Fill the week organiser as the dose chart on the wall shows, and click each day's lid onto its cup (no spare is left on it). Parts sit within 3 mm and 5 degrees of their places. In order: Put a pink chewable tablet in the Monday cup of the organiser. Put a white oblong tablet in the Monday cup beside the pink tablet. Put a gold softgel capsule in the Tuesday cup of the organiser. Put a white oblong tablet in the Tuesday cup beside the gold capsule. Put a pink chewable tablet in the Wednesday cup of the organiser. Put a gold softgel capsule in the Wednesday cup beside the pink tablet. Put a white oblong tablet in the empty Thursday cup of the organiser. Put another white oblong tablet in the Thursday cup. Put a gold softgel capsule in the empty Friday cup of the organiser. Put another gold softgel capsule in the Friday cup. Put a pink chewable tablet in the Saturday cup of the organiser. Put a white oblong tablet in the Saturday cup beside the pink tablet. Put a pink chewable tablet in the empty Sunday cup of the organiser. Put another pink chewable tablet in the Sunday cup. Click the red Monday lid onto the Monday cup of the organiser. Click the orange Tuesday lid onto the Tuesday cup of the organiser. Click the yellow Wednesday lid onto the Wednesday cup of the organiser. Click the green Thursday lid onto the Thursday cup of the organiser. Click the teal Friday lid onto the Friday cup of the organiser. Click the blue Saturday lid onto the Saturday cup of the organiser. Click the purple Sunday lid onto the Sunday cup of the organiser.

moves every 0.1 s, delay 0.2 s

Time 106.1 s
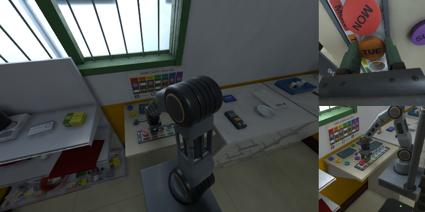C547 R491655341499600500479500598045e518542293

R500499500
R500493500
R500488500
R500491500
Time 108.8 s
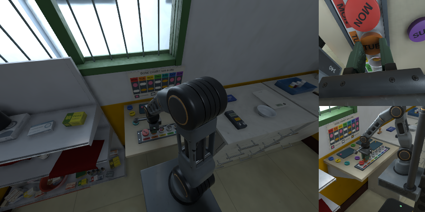C547 R491652341499600500479500598028e520541291

R494494505500500500527
R486489513
R474492525
R464497534
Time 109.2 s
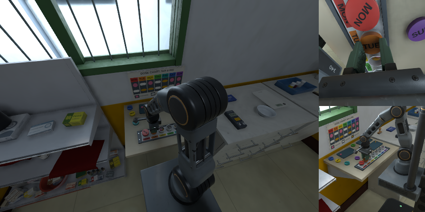C547 R490651342499600500479500598028e519541291

R459500539
R458501539
R458501540
R457501541
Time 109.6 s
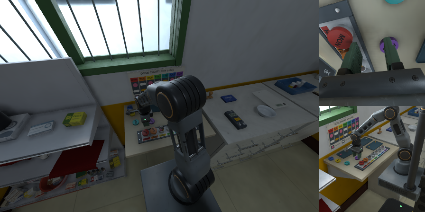C547 R476648356500600500479500598047e512546300

R458501540
R461502537501500500500
R470506528
R480508518
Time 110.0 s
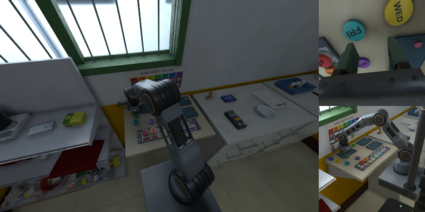C547 R457648373500600499479501598055e500558314

R491506509
hold
hold
hold
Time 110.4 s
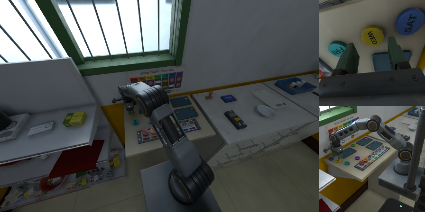C547 R448651382500600500479500598055e494568320

R500509500
R500518501500499500500
R500520500
R500516500500500500460
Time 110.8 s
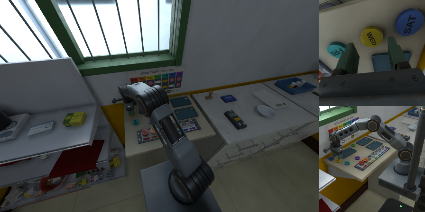C547 R448652382500600500479499598055e494568320

R500511500500500500460
R500508500500500500460
R500503500500500501460
R501501500500500500460
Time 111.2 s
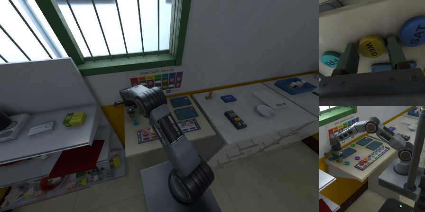C547 R448660382500600500478500598054e492571322

R501501500500500500490
R500501500500500500490
R500501500500500500490
hold
hold
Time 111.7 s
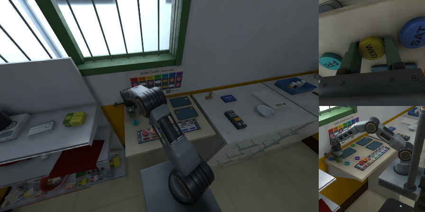C547 R448660382499600500478500598045e492571322

hold
R500491500
R501481499
R507474495
R516475489
R530482481
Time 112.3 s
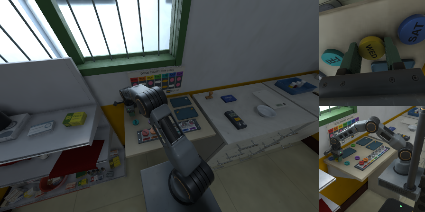C547 R448656382499600500478500598045e493569321

R541492473
R545497470
R547499469
R546500469
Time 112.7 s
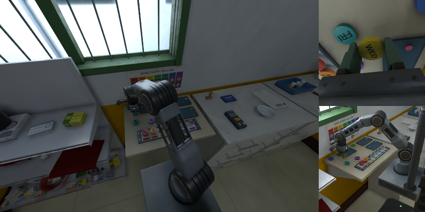C547 R460649374499600501478499598045e502557314

R546500469
R547499469
R546499470
R545501471
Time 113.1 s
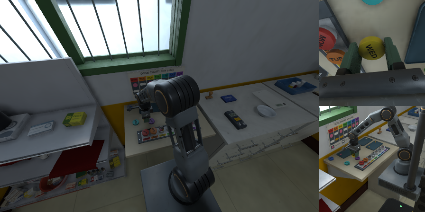C547 R480649360499600501478499598045e513547303

R541504473
R530508480
R517511489
R507508496
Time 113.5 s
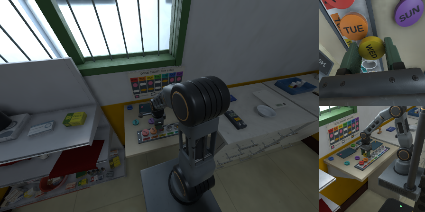C547 R500650348499600501478499598045e522541291

hold
hold
hold
R499501501
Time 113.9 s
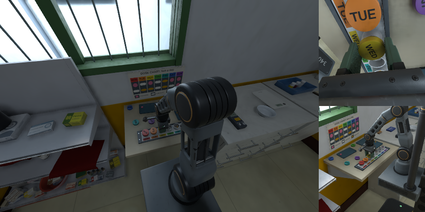C547 R504653344500600500478500598045e524541291

R499503501
R499504501
R500504500
R500503500
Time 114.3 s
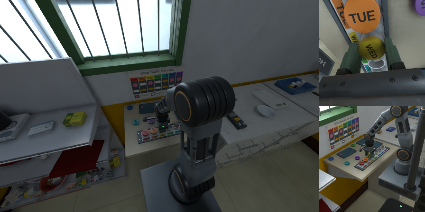C547 R504654345500600500478500598045e523541292

hold
hold
R500501500
R500499500
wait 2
R500502500
